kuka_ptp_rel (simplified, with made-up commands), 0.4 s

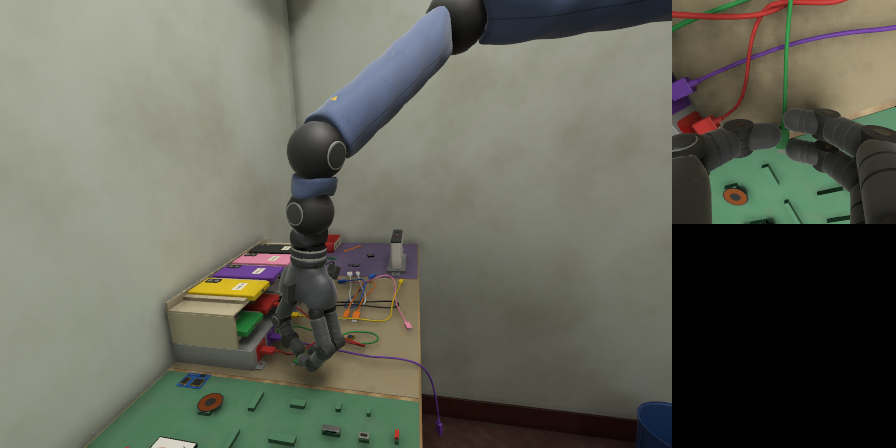R joints 96 6 -127 85 -50 4 1, 816 87 837, 9 6 -99, -98 18 -8, 2, tips 0 -14 159, 15 8 161, -15 13 160. Torso joints 789. Base. Camera 495 499 1200, 49 -84 -23, -87 -49 -5

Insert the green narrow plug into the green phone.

PTP_REL {A1 0.07, A2 0.51, A3 1.21, A4 -0.24, A5 -1.36, A6 0.49, A7 7.28}
GRIP(0.0)
